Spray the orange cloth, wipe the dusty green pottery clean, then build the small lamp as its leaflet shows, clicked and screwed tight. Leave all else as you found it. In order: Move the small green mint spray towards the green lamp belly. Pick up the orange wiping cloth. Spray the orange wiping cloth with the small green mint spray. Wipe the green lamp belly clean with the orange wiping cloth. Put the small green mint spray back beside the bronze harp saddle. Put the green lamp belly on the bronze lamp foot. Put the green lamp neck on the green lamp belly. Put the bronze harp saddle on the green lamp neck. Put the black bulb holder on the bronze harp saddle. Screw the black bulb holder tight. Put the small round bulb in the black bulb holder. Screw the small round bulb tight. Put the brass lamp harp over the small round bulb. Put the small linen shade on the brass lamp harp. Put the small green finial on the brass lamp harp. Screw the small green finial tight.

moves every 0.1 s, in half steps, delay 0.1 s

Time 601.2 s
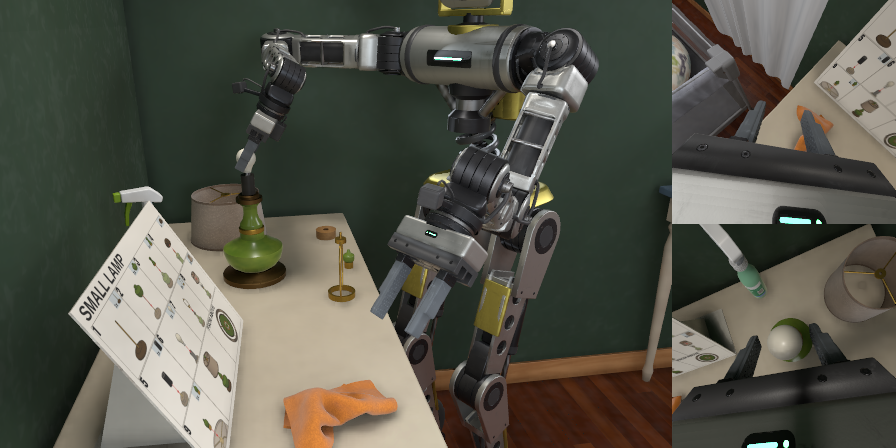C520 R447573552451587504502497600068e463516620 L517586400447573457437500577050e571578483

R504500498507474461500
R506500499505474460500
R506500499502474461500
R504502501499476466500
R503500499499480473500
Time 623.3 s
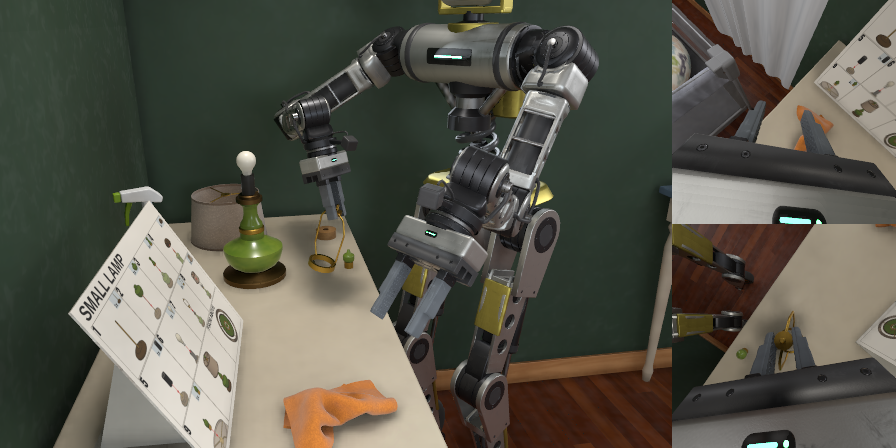C520 R498594526520596482453493412023e471556605 L517586400447573457437500577050e571577484

R477452513514424514500
R476448515514422512500e469426463
R473444516514422512500e463396473
R467440517512424511500e471386476
R467438517513424506500e481388482
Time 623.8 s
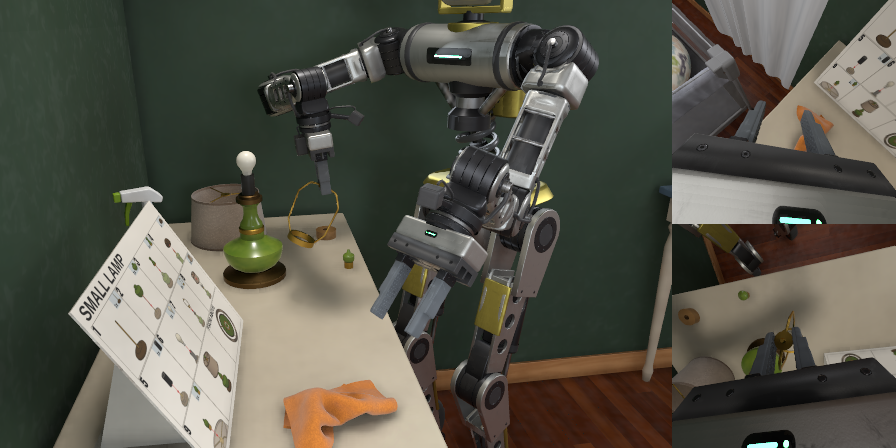C520 R492580530510599507525504403023e463538594 L517586400447573457437500577050e571577484

R464434517514424504500e488394492
R462432518512424503500e499396494
R461430519512424503500e504400505
R458428520513424502500e511406509
R455426521513424502500e516412513
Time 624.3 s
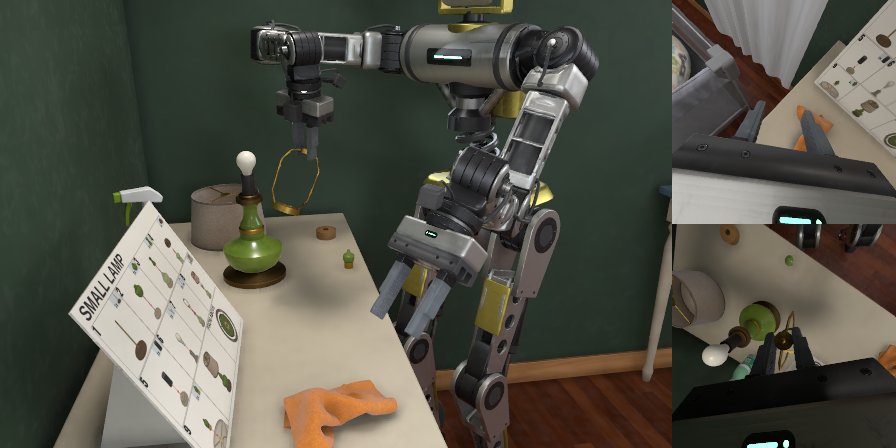C520 R482562535495598520582516445023e461509592 L517586400447573457437500577050e571577484

R455426521514426500500e518420519
R452424521514426500500e523424523
R450424522516424501500e528426531
R448424523516424501500e530432534
R447426525518424502500e528446538
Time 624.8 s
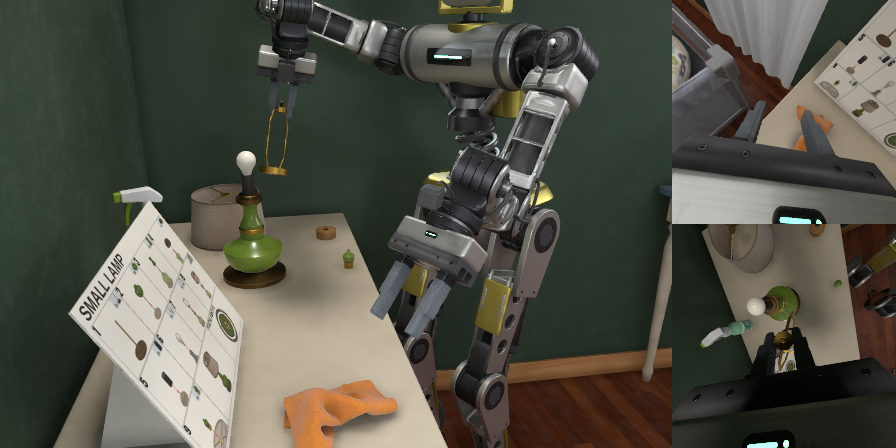C520 R469542541478595524597519515023e466487598 L517586400447573457437500577050e571577484

R446432527521424502500e526458541
R443438527522426503500e518474541
R445452528523426506500e508494542
R447472529524430507500e501506542
R460506528524442507500
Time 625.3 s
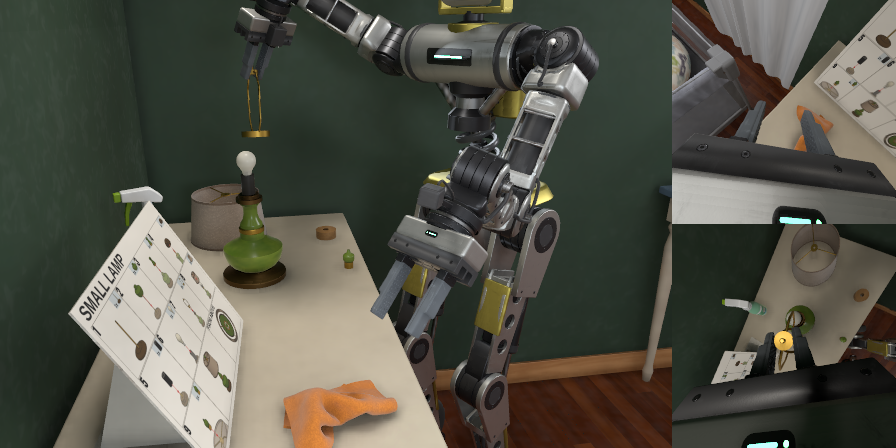C520 R454524548460589519563511577023e472478609 L517586400447573457437500577050e571577484

R474534521523458506500
R486544510514478504500
R495536504504492501500
R500520500
hold
